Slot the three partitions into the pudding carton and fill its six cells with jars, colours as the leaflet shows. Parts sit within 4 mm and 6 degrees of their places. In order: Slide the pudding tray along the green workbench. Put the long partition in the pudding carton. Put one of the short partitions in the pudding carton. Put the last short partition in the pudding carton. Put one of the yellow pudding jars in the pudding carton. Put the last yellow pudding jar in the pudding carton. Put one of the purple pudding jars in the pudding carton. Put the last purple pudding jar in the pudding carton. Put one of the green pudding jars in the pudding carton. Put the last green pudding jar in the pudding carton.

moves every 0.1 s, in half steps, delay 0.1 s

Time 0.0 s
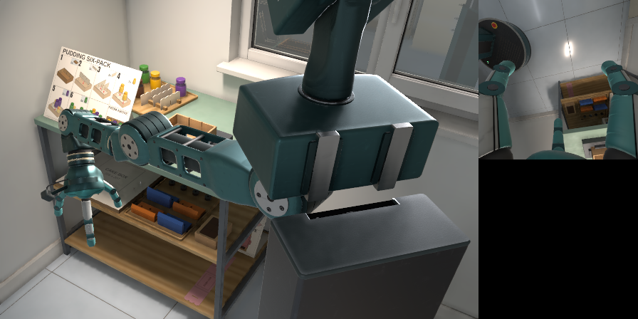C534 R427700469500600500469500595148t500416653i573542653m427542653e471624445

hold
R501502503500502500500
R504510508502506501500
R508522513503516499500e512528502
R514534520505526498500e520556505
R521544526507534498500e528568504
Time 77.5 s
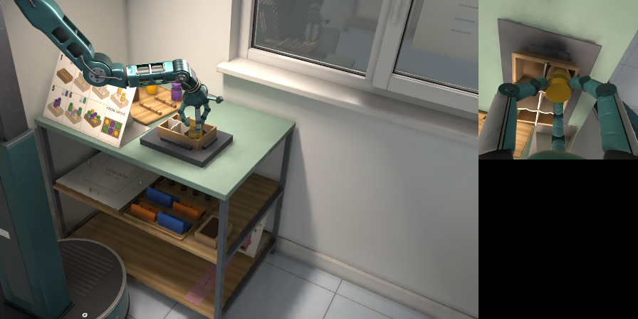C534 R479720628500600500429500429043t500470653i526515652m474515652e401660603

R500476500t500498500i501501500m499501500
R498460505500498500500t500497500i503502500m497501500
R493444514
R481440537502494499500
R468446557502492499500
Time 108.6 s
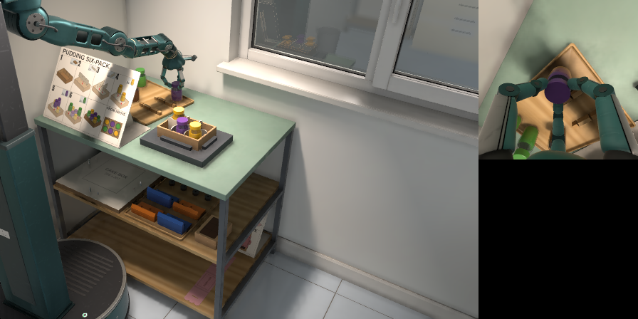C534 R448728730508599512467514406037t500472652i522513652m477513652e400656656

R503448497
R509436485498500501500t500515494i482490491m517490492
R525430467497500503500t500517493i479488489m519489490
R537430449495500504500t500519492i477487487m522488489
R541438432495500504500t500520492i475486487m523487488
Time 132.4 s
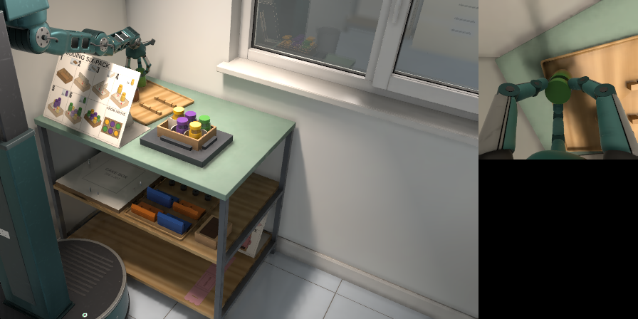C534 R401729761507597525515523404037t500473652i523513652m476514652e379663669

Ri476486488
hold
R501498502
hold
hold
hold
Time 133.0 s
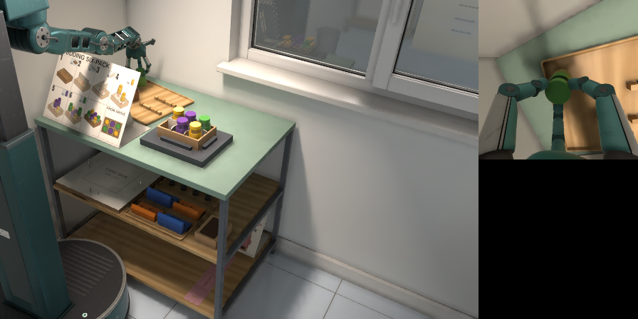C534 R401728761507597525515523404037t500473652i523513652m477514652e379662669

R500484500
R500468500
R506454498498500501500
R512442493496502502500
R529428487494506502500
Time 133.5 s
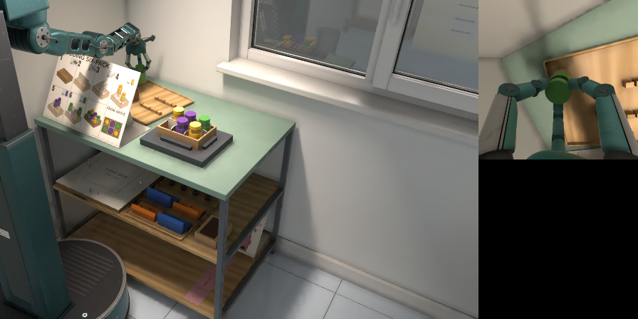C534 R402723761507597524515523404037t500473652i523513652m477514652e379664668

R546424480491508504500
R557420471490510507500
R562422458488512507500
R566430446490514507500
R566440437492516506500
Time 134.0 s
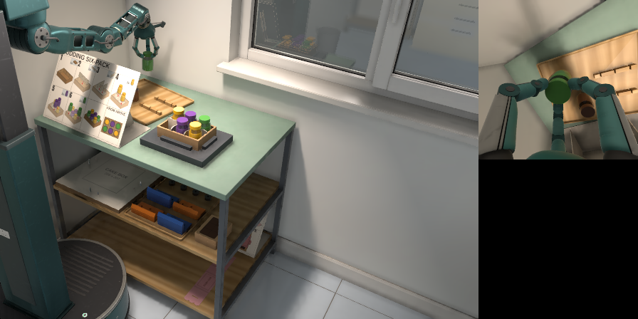C534 R414703754504599516506516401037t500473652i523513652m477514652e387658668

R565448428493516505500
R563452425495516504500
R564458422495516504500
R564460422493516505500
R564462420493516503500
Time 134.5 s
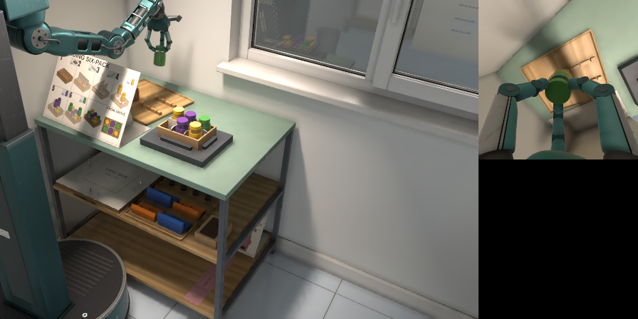C534 R432688735502599511490511401037t500473652i523513652m477514652e397661661

R563462419494518502500
R561466415496518502500
R560470411496518502500
R555474409496518502500
R552476408497520499500
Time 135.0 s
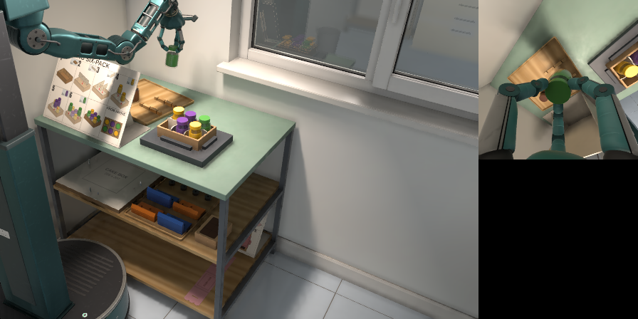C534 R449679712501600507473507404037t500473652i523513652m477514652e408662652

R546482404497520497500
R537488399498520494500
R525500396499524492500
R515510393502524488500
R502522394503524486500
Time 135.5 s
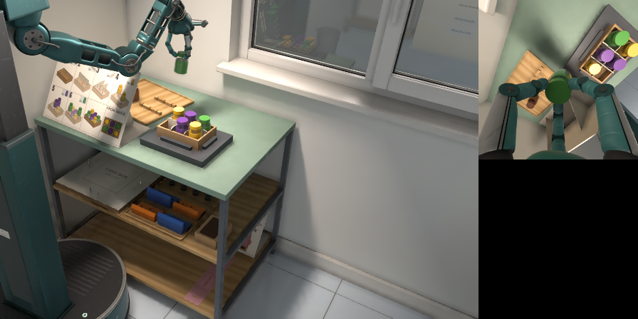C534 R461675684506600505455507411037t500473652i523513652m477514652e415669640

R492530395503524486500
R484534398503526486500
R478536403505526487500
R471540412505524491500
R468542425505522496500
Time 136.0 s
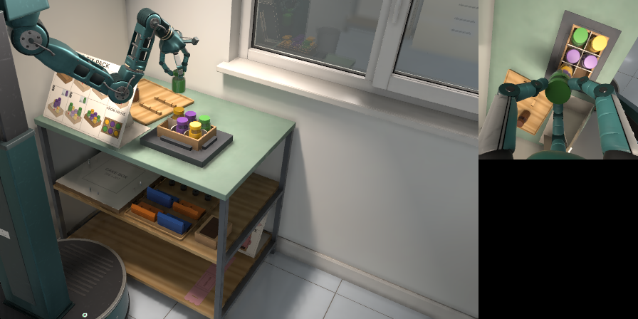C534 R459683656521598507437519425037t500473652i523513652m477514652e409689624

R472542445506518498500t500519492i475487487
R477540462504514498500
R487530480
R495520493
R497510499
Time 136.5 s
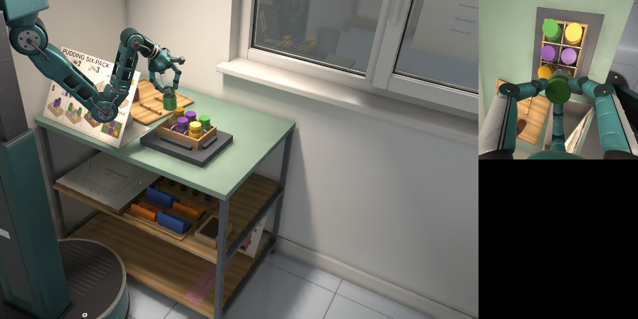C534 R452694642525597508427524436037t500473652i523513652m477514652e398701614

Ri475487487
R500498500i475487487
Ri475487487
Ri475487487
Ri475487487
Ri475487487
Ri475487487
Ri475487487
Ri475487487
Ri475487487
Ri475487487
Ri475487487m525486486
R499500498i475487487
Ri475488487
Ri475488487
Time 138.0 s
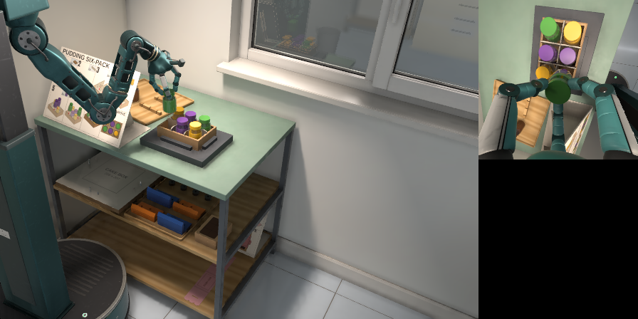C534 R452695642525597508427524436037t500473652i523513652m477514652e397702613

Ri475488487
Ri475488487
R498506501i475488487
R499520503500502500500i475488487
R501534502i475488487
R500546500i475488487
R499548498i475488487
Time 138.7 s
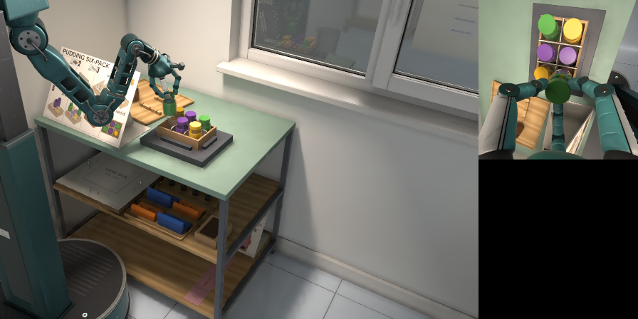C534 R452700642525597507427523436037t500473652i523513652m477514652e394704612

R499540498i475488487
R500536500i475488487
R500540500i475488487
R498544501i475488487
R497544499i475488487
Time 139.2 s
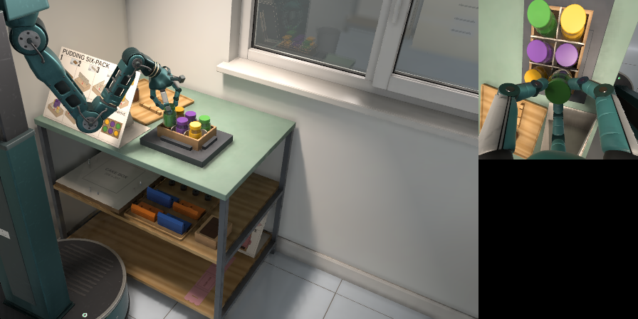C534 R452712642524597507427523436037t500473652i523513652m477514652e385709608

R499538498i475488487
R500526500499502498500i475488487
R500516500i475488487
R500504500500500500500i475488487
Ri475488487m525486487
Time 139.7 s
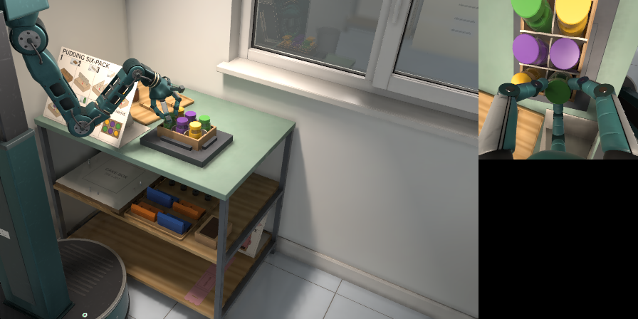C534 R452721642525597507426524437037t500473652i523513652m477513652e379712605

Ri475488487m525486487
Ri475488487m525486487
Ri475488487m525486487
Ri475488487m525486487
R500502500t500510497i487494495m513493495
R500500500t500499500i499500500m501500500
Ri501500500m499500500
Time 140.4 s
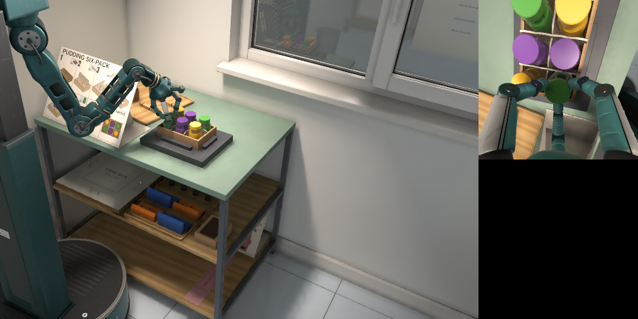C534 R452721642525597507426524437038t500472652i523513652m476514652e379712605

Rt500499500i501501500m499501500
R500498500t500499500i501501500m499501500
R500494500t500498500i502501500m498501500
R500490500t500495500i505503500m495503500
R500488500t500494500
R500474500t500497500
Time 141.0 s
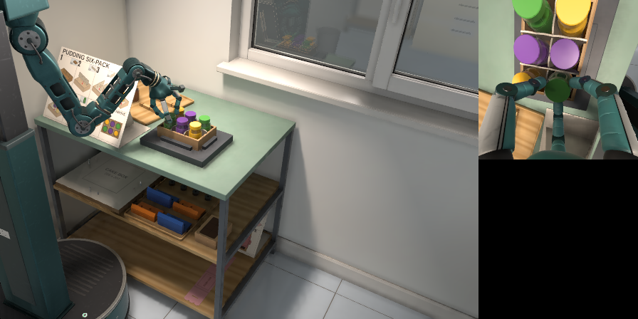C534 R452720642525597507426523437047t500468653i527515653m473516653e380711606

R498456501
R497442499t500501500
R495436498
R489442494
R483456492
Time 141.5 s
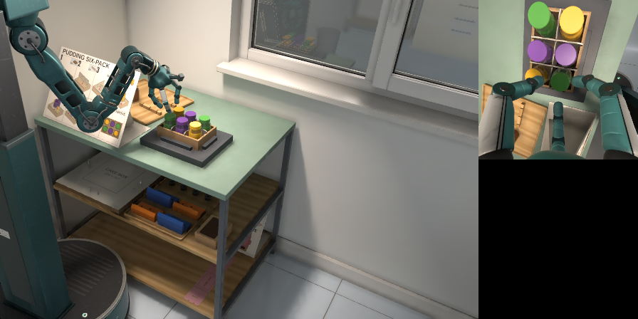C534 R452707642525597507426524437053t500465653i530517653m470518653e387708609

R483470492
R486484493
R491492495
hold
hold
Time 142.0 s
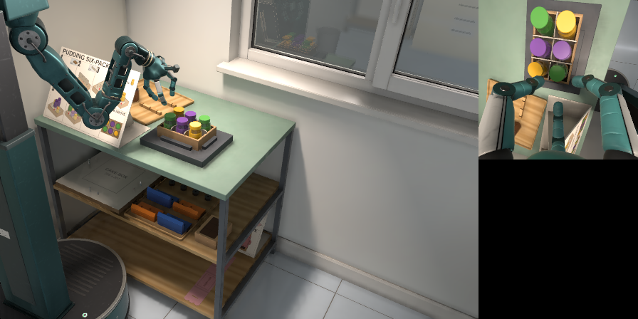C534 R448700640525597507426524437053t500465653i530517653m470518653e391706611

hold
hold
hold
hold
hold
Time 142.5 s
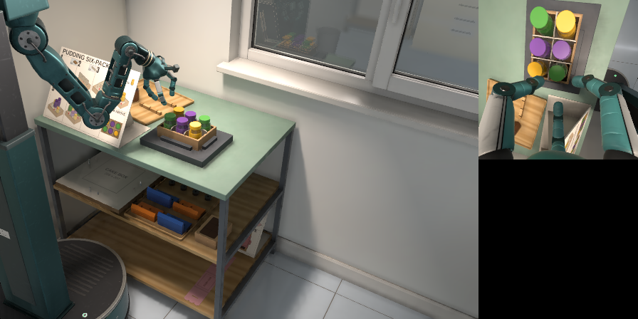C534 R448700640525597507426523437053t500465653i530517653m470518653e391706611

hold
hold
hold
hold
hold
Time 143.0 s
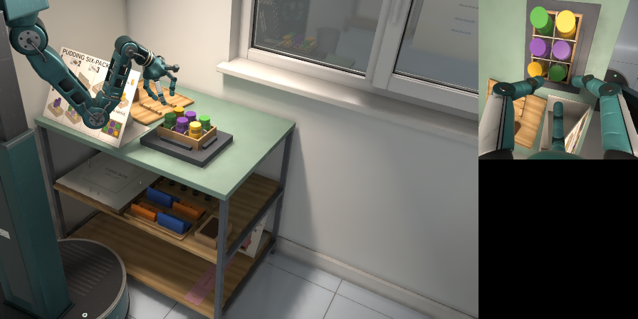C534 R448700640525597507426523437053t500465653i530517653m470518653e391706611

done
